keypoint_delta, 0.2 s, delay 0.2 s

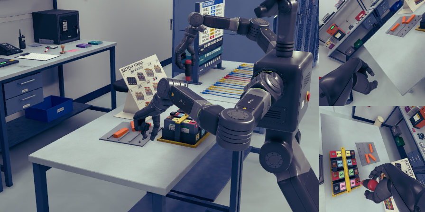R 140 484 2102, 30 95 9, -91 31 -28, 38, tips 16 21 125, 23 73 126, 7 73 125, -10 40 66, -21 39 59. L -36 591 1452, 0 100 0, 81 0 -58, 6, tips 16 -32 124, 16 -62 126, 6 -43 74, -10 -40 66, -22 -39 59. Base. Camera 792, 0 31 95, 100 0 0

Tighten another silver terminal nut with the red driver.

R526500476420499587486501508t500500500i500500500m500500500r500500500l499500500 L500500500504500497497500502t500500500i500500500m500500500r500500500l500500499 B500500500
